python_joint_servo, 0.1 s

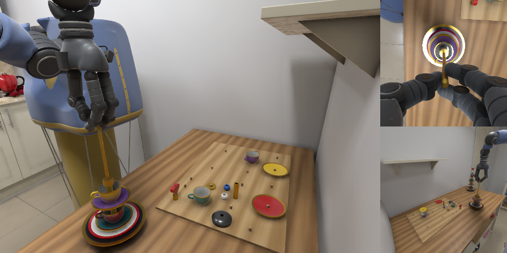R joints 147 59 -129 134 -81 27 153, 528 -359 325, 0 1 -100, 100 8 0, 0, tips 0 -9 176, 15 10 178, -15 2 175. Torso joints 663. Base. Camera 954 -622 475, -50 79 -35, 85 53 -1
arm.servo_j([2.562, 1.026, -2.248, 2.331, -1.405, 0.476, 2.663])
arm.gripper.move(0.000)
arm.move_thumb(0.000, -0.009, 0.176)
arm.move_index(0.015, 0.010, 0.178)
arm.move_middle(-0.015, 0.002, 0.175)
torso.move(0.663)
base.move(0.000, 0.000, 0.000)

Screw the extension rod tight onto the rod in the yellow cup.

arm.servo_j([2.558, 1.029, -2.240, 2.334, -1.410, 0.478, 2.857])
arm.move_thumb(0.000, 0.009, 0.167)
arm.move_index(0.015, -0.008, 0.170)
arm.move_middle(-0.015, -0.006, 0.171)
